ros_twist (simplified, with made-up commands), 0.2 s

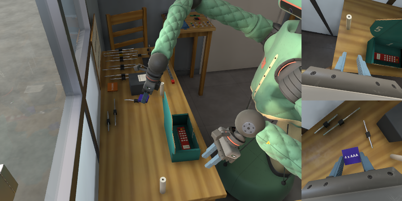R 744 278 895, 32 -1 -95, -5 -100 0, 47. L 450 605 900, 52 13 -84, 25 -97 0, 32. Camera 549 1138 1601, 15 -76 -64, -98 -17 -2

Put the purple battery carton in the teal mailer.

right_twist: {linear: {x: -0.235, y: -0.123, z: -0.002}, angular: {x: 0.00, y: -0.01, z: 0.23}}
right_gripper: {position: 0.044}
left_twist: {linear: {x: 0.001, y: -0.001, z: 0.000}, angular: {x: 0.00, y: 0.00, z: 0.00}}
left_gripper: {position: 0.032}
